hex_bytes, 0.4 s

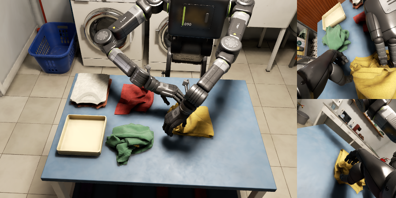R 139 974 901, 34 94 -9, 93 -35 -8, 46, tips 15 16 124, 21 78 125, 4 77 125, -12 78 122, -28 80 109. L 141 971 750, 25 97 9, 95 -26 15, 46, tips 15 -17 124, 21 -77 125, 4 -77 125, -13 -78 121, -28 -80 110. Base. Camera 1034, 1 73 69, 100 -2 0

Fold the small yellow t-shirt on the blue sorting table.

7C67445DA93C86C7F082480080080080080080080080080080080080080080080085798B5FF8F0802662835800800800800800800800800800800800800800800800800800800
